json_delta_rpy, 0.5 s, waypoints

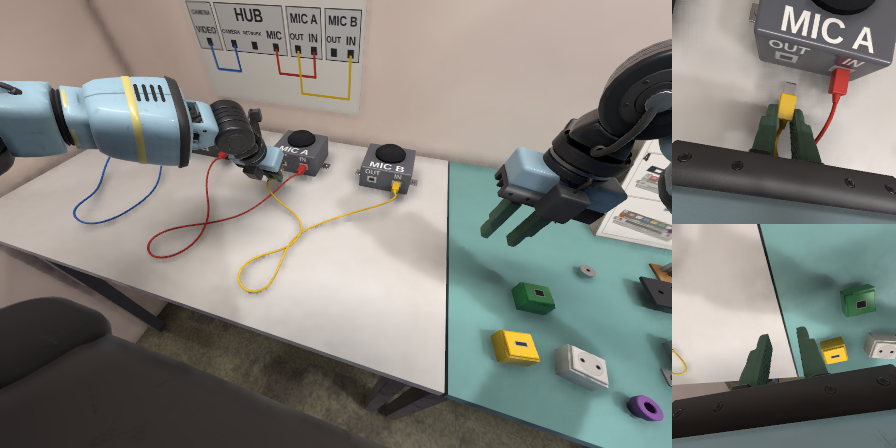R 514 -143 147, 0 14 -99, 0 -99 -14, 30. L 660 337 36, 49 1 -87, 0 -100 -1, 16. Base. Camera 211 24 436, 63 20 -75, 31 -95 0

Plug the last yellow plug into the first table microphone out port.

{"right": {"position": {"x": 0.1, "y": 0.3, "z": -0.2}, "rotation": {"roll": -0.1, "pitch": 0.1, "yaw": 0.1}}, "left": {"position": {"x": 11.8, "y": 8.7, "z": -1.0}, "rotation": {"roll": -0.1, "pitch": 0.0, "yaw": 0.0}, "grip": 0.00}, "base": {"forward": -0.3, "left": 0.0, "turn_left": 0.0}}
